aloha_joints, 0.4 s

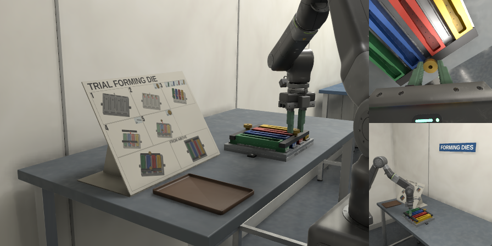R joints 39 45 79 0 56 -12, 443 -388 78, 0 0 -100, -45 -90 0, 29. Torso joints 483. Base. Camera -98 771 358, 65 -73 -21, -75 -66 0
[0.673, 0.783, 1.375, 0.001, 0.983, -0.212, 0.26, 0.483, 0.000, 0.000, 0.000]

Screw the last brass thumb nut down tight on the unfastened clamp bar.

[0.674, 0.781, 1.380, 0.000, 0.974, 0.229, 0.17, 0.483, 0.000, 0.000, 0.000]
